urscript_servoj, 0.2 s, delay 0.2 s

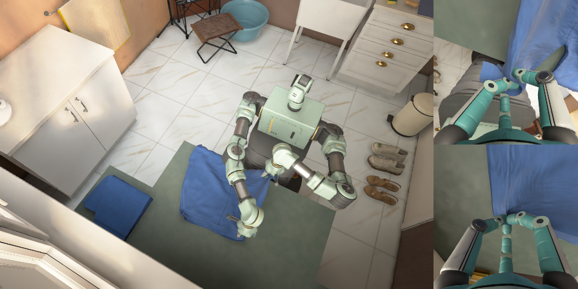R joints 100 -6 -100 42 -112 102 42, 638 40 867, 12 0 -99, -89 44 -11, 2, tips 0 -4 146, 9 5 140, -9 8 148. L joints 108 21 -82 125 -104 108 35, 331 35 934, 0 -5 -100, 81 -59 3, 17, tips 0 16 144, -17 9 134, -11 -9 142. Torso joints 216. Base. Camera 929 46 2183, -44 -23 -87, -47 88 0
servoj([1.7470, -0.1097, -1.7540, 0.7415, -1.9518, 1.7840, 0.7375]) # right
rq_move(252) # right
set_thumb([0.000, -0.004, 0.146]) # right
set_index([0.009, 0.005, 0.140]) # right
set_middle([-0.009, 0.008, 0.148]) # right
servoj([1.8807, 0.3652, -1.4340, 2.1864, -1.8155, 1.8932, 0.6060]) # left
rq_move(224) # left
set_thumb([0.000, 0.016, 0.144]) # left
set_index([-0.017, 0.009, 0.134]) # left
set_middle([-0.011, -0.009, 0.142]) # left
set_torso([0.216])
set_base([0.000, 0.000, 0.0000])

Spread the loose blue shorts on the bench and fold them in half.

servoj([1.8031, -0.0349, -1.7500, 0.8486, -1.9527, 1.7949, 0.7464]) # right
rq_move(202) # right
set_thumb([0.000, 0.025, 0.125]) # right
set_index([-0.011, -0.006, 0.125]) # right
set_middle([0.027, -0.016, 0.113]) # right
servoj([1.8937, 0.3055, -1.3981, 2.1300, -1.7991, 1.8898, 0.6530]) # left
rq_move(223) # left
set_thumb([0.000, -0.005, 0.131]) # left
set_index([-0.029, 0.016, 0.119]) # left
set_middle([0.011, 0.005, 0.125]) # left
